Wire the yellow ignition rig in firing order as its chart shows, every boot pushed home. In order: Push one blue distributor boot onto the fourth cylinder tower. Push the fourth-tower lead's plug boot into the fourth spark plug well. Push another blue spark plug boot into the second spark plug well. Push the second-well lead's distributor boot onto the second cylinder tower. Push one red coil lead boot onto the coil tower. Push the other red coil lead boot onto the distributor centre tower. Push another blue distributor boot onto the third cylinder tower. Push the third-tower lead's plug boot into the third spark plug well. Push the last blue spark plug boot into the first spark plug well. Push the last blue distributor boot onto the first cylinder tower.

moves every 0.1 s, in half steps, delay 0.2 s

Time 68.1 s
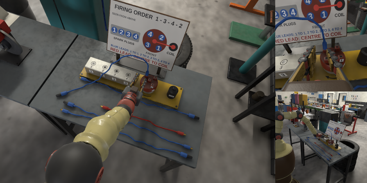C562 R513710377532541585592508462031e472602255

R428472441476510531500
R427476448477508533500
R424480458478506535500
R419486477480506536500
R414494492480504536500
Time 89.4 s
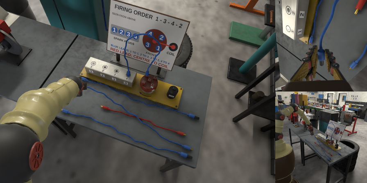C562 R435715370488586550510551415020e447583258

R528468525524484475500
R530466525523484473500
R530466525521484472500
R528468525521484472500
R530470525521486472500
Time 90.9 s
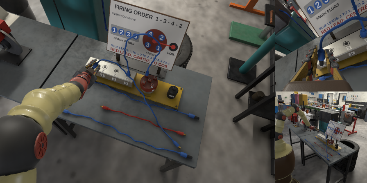C562 R455701393516551585579544458020e447586263

R518516534509496464500
R516518532508496462500
R514520529506496463500
R513524525506496467500
R511522521506498472500
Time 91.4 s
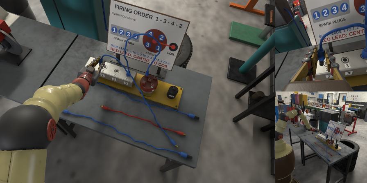C562 R460706403527537589592518465020e446597274

R508522514504500479500
R505516507504500488500
R503508501501500493500
R501502497
hold
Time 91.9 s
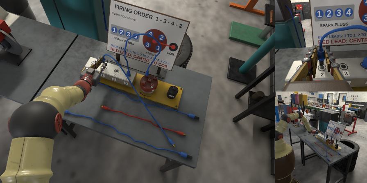C562 R462713408532528591594501466020e444608281

hold
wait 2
R501498497
R498502496499500498500
R498510496497500499500
R498514496497500499500
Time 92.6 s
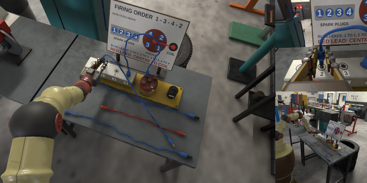C562 R462713408532528590594500466020e444609281

R501516497
R500518496
R500524496
R500526496498500501500
R500524494
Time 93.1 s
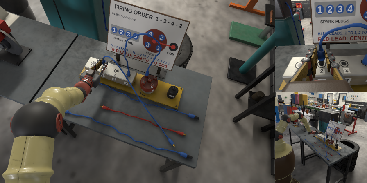C562 R461717408533529590594498466021e444612283

R500526494496498502500
R499532492
R499538492
R498532490494500502500
R498526490493500503500
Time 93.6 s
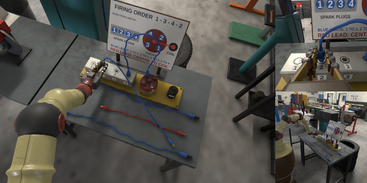C562 R462723407532529590594498467020e444617285

hold
hold
R500508494496500502500
R501494497498500501500
R499490498
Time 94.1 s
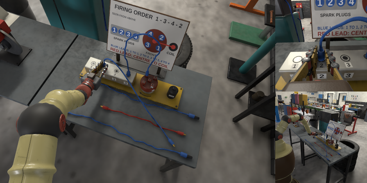C562 R462723408533529590594498466020e444617285

hold
hold
R499490498503498501511
hold
hold
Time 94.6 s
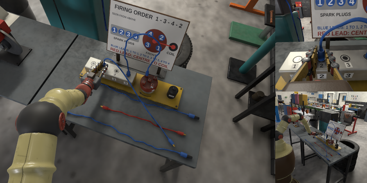C562 R462723408533530590594498466020e444616284

R499492498500500500500
R502498495
hold
hold
hold
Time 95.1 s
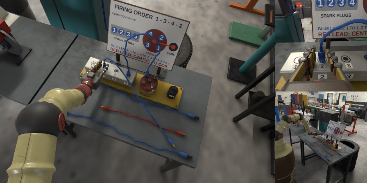C562 R461722408532529590594498467032e444616284

hold
R497492488500500500496
R494488474
R492480456496496500500
R494474438491494499500
R502462421485490500500
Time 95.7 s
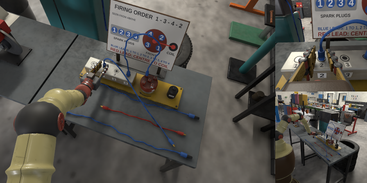C562 R461721406532529590594498467031e443614283

R507460408478484500500
R518456402473480498500
R524458397468478496500
R527456393467478494500
R529456393467478494500
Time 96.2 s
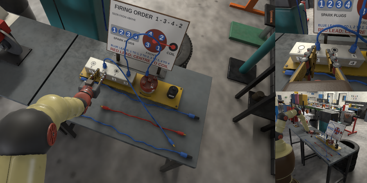C562 R461713385522542588597493479027e448594269

R537462396468480491500
R551468403468484490500
R569480415467486488500
R583490424466490486500
R599502431465492484500
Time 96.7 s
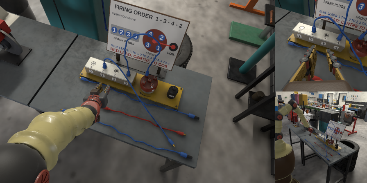C562 R470704359511564576599483500027e456572247

R606504437466492481500
R610506437466494481500
R610506437464494482500
R614504435463494483500
R615504437463492483500
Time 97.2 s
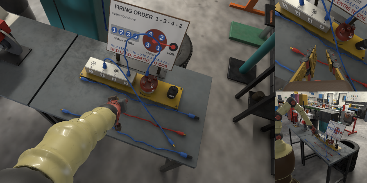C562 R493704342515582555595472516027e464566239

R613508438462492486500
R609512440462492487500
R607518445462492492500
R604526448461492495500
R601534452460490497500
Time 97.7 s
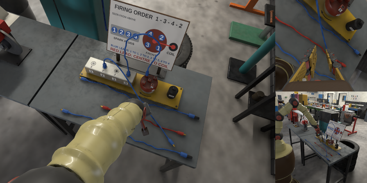C562 R521708327523593528589468533027e474567241

R597542453461490499500
R586550458462488503500
R573554463463486505500
R552556470468488507500
R535552475473490507500
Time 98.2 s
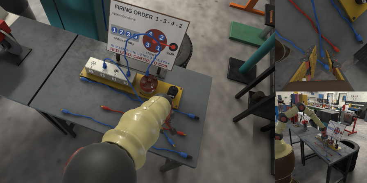C562 R546718315522598497584483551027e490578251

R518538482480490504500
R508524488488492503500
R502510495
hold
R497498499499500498500
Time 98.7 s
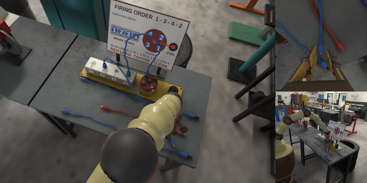C562 R555730310517596478579500561027e499591260

hold
hold
R499496498
hold
hold
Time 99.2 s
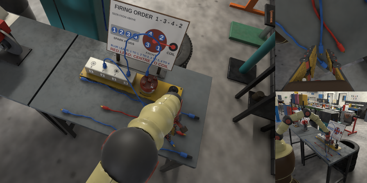C562 R555731310518596477579500561027e499592261

R497496499
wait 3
R500506496
R501518493502502499500
R504532490
R506540489502502499500
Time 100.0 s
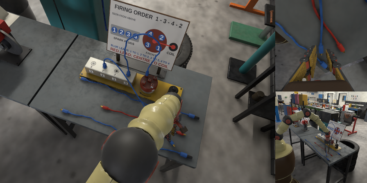C562 R555733309518596477580500561027e500593261

R506542489
R504534490500502500500
R503520492
R502508495
hold
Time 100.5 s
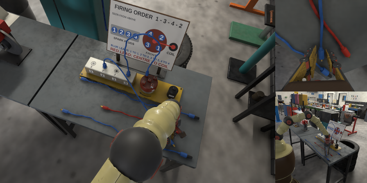C562 R556742307517596477581500559027e502598263

hold
R498500496
R498498496500500500472
hold
hold
hold
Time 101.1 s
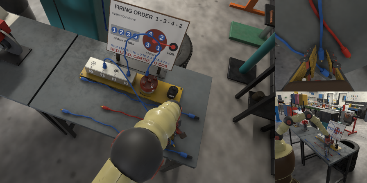C562 R556742307517596478581500559027e503598263

hold
hold
hold
hold
hold
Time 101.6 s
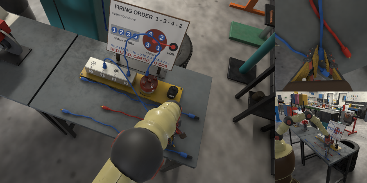C562 R556742307517596478581500559016e503599263

hold
hold
hold
R499484498
R497472499
R497454503503500497500
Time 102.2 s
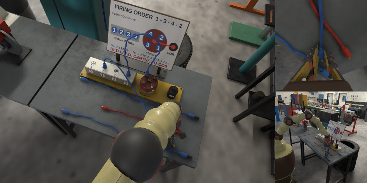C562 R556742307517596478581500559015e503599263

R492442508507502495500
R488432514514506492500
R484430520520508490500
R478434526526510489500
R476440531530512488500
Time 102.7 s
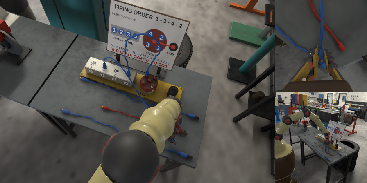C562 R555731309520596482581493558015e498590258

R475444534532512489500
R476444536535512490500
R476446536536514492500
R477448538536512494500
R476456542536512498500
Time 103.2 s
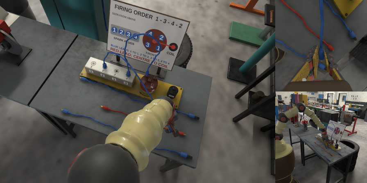C562 R549716317530595506585471544015e488577249

R479462548537510500500
R482468555538510502500
R484472561538510504500
R483476563537510506500
R483478563536508509500
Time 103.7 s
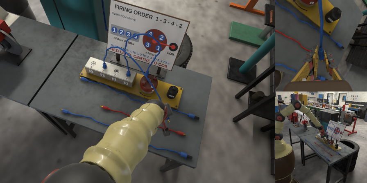C562 R543705331534587535588458520015e481571241

R484476565537508511500
R483478563537508511500
R482478566539508510500
R480478567537508511500
R480482567538506513500
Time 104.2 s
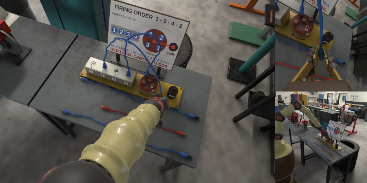C562 R540700347531576557592461501015e481572243

R483488568538506513500
R485500569536508513500
R488508570536508513500
R492518570536508513500
R498526568536508513500
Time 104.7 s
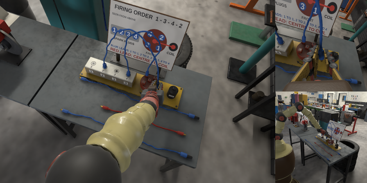C562 R535697367529556578595477482015e483580253

R505532563535510511500
R510536556533510512500
R511536543527508508500
R511534528522506506500
R508524514514504503500
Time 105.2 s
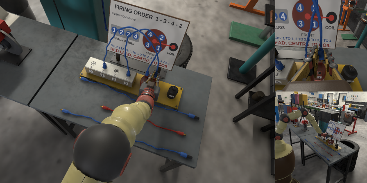C562 R535704383530536588595493470015e487594264

R504514505507502501500
R502506499
hold
hold
R502496499
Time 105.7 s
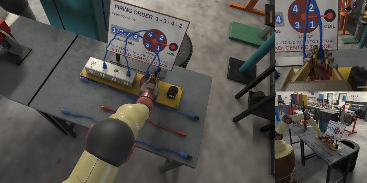C562 R536710388532527591594500467015e489605270

hold
hold
hold
hold
R501500497
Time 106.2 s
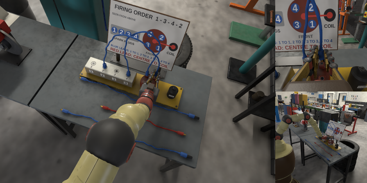C562 R536710388532527591594500467015e489605270

R501504497
R501510497501500502500
R501514497
R500518496
R500520496
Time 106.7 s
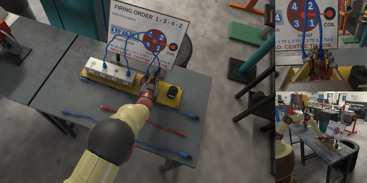C562 R537713388532527591594501467015e489607271

R500522494498500501500
R500526494
R500522494
R500524494494502502500
hold
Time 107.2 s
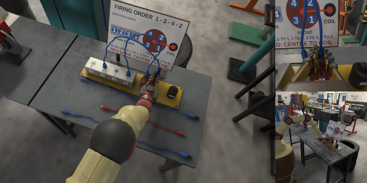C562 R536715388532526591594501467015e490609272

hold
hold
R499516492
R499514492
R500506494496500502500
R501494497498500501500
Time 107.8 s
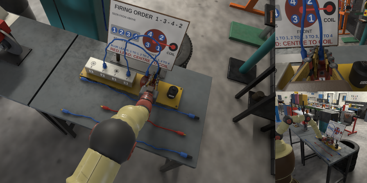C562 R536717388532527591594501466015e490610272

R501492497500500500500
hold
hold
R501492497500500500512
hold
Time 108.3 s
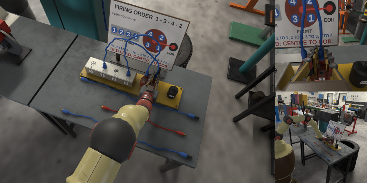C562 R537717388532527591594501467015e490609272

hold
hold
hold
hold
hold
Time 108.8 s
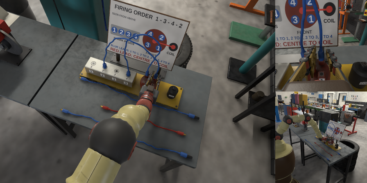C562 R537716388532527591594501467028e490609272

hold
R496492486
R492488475
R488482462497498497500
R488478451491496495500
R488476440484494492500
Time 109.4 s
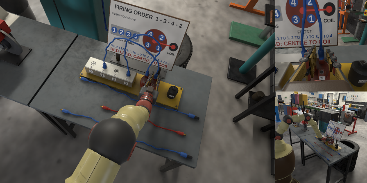C562 R536715386532528591594501467028e489607271

R488478436478492488500
R491478437472490484500
R494480440468488481500
R495480441467488479500
R495482441468486481500
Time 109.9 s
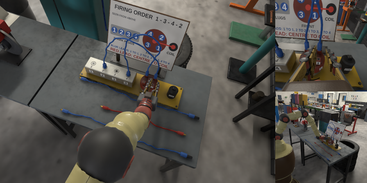C562 R533710371530539587595487473028e487594261

R495480441468484481500
R497480441466484481500
R495480441467484479500
R495480441468484481500
R497484441468482481500
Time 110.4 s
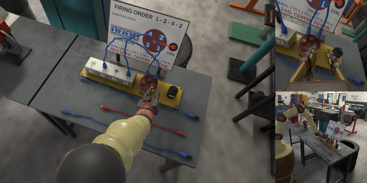C562 R532706356528557577593465493028e483580249

R503486445468482481500
R512494450466482481500
R523500456466482481500
R533512460467484483500
R542520465467484483500
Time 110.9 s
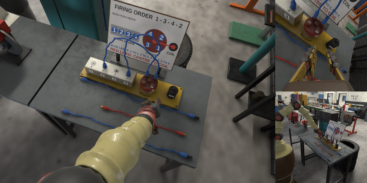C562 R532703342528572564585450519028e480571240

R545522468467484483500
R547520467465484484500
R545520468466484486500
R546520470466484486500
R545522468465482489500
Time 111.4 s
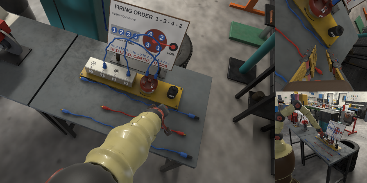C562 R542709333531584545572448547028e483572242

R545520468466482490500
R546522470466482492500
R544524471465482493500
R542526472465480495500
R539528473465480499500
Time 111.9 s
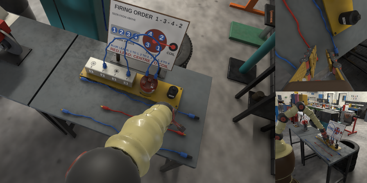C562 R554715326534591523557460572028e490576248

R531534476466480501500
R525536483468480502500
R517538489471480503500
R512534493476482505500
R506526493483488505500
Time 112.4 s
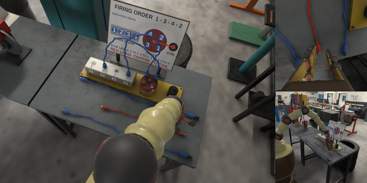C562 R563724320532595501542486590028e498585257

R505514496490492502500
R501502497496496500500
hold
R497496499
hold
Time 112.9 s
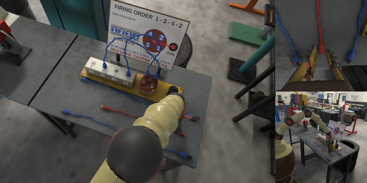C562 R566731319529595490532500595028e501592262

hold
hold
R503506497
R505516496
R510530494
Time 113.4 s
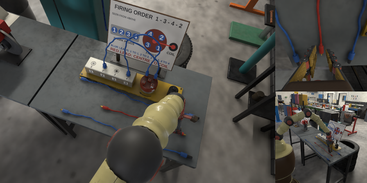C562 R566731319529595490532500595028e502593262

R514536496502500499500
R513538495
R508530494
R505518496
R503508497
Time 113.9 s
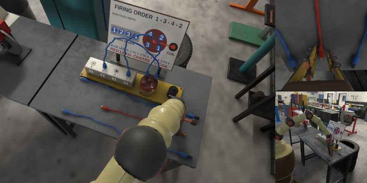C562 R569741318529595490532500595028e505599264

R501500497
hold
hold
hold
R499498498500500500473
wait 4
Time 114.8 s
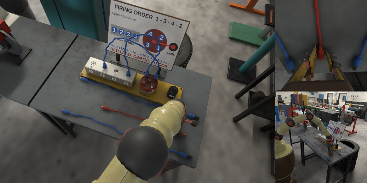C562 R570742318529595491532499595028e506600264

hold
R497496499
hold
hold
hold
